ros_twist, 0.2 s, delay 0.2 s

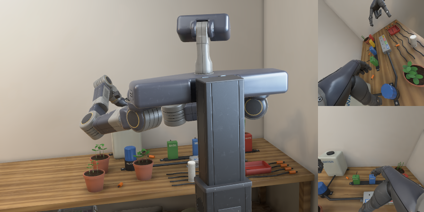R 467 -133 265, 29 52 -81, 91 -42 6, 96, tips 15 -12 123, 23 106 124, 6 106 125, -9 40 66, -21 39 59. L 602 172 223, 1 -2 -100, -20 98 -2, 84, tips 15 2 124, 21 -96 125, 4 -96 125, -12 -97 122, -28 -97 106. Base. Camera -1425 520 754, 95 -23 -21, -25 -97 -5

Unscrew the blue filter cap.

right_twist: {linear: {x: 0.080, y: 0.184, z: -0.132}, angular: {x: 0.20, y: 0.01, z: 0.36}}
right_gripper: {position: 0.096}
right_thumb: {thumb_x: 0.000, thumb_y: 0.000, thumb_z: 0.000}
right_index: {index_x: 0.000, index_y: 0.000, index_z: 0.000}
right_middle: {middle_x: 0.000, middle_y: 0.000, middle_z: 0.000}
right_ring: {ring_x: 0.000, ring_y: 0.000, ring_z: 0.000}
right_little: {little_x: 0.000, little_y: 0.000, little_z: 0.000}
left_twist: {linear: {x: 0.001, y: 0.025, z: -0.151}, angular: {x: 0.22, y: 0.02, z: -0.68}}
left_gripper: {position: 0.084}
left_thumb: {thumb_x: 0.000, thumb_y: 0.000, thumb_z: 0.000}
left_index: {index_x: 0.000, index_y: 0.000, index_z: 0.000}
left_middle: {middle_x: 0.000, middle_y: 0.000, middle_z: 0.000}
left_ring: {ring_x: 0.000, ring_y: 0.000, ring_z: 0.000}
left_little: {little_x: 0.000, little_y: 0.000, little_z: 0.000}
cmd_vel: {linear: {x: 0.000, y: 0.000}, angular: {z: 0.00}}
